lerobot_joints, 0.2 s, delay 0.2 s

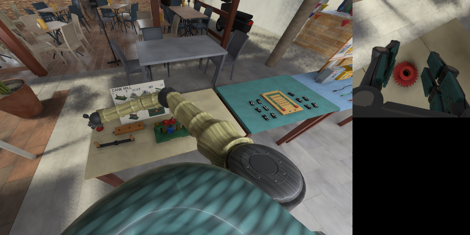R joints 73 11 80 73 39 44 61, 930 186 74, 62 30 -73, 43 -90 0, 49. Torso joints 800. Base. Head -33 51. Camera 114 -42 842, 53 -34 -78, -54 -84 0
{"j1.pos": 73.2, "j2.pos": 10.6, "j3.pos": 79.9, "j4.pos": 72.6, "j5.pos": 38.5, "j6.pos": 44.0, "j7.pos": 61.3, "grip.pos": 44, "t1.pos": 799.5, "forward.pos": 0.0, "left.pos": 0.0, "turn_left.pos": 0.0, "pan.pos": -33.0, "tilt.pos": 50.9}

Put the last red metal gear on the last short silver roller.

{"j1.pos": 71.5, "j2.pos": 9.5, "j3.pos": 79.3, "j4.pos": 69.8, "j5.pos": 36.3, "j6.pos": 42.5, "j7.pos": 62.3, "grip.pos": 39, "t1.pos": 799.6, "forward.pos": -0.1, "left.pos": 0.0, "turn_left.pos": 0.0, "pan.pos": -32.9, "tilt.pos": 50.9}
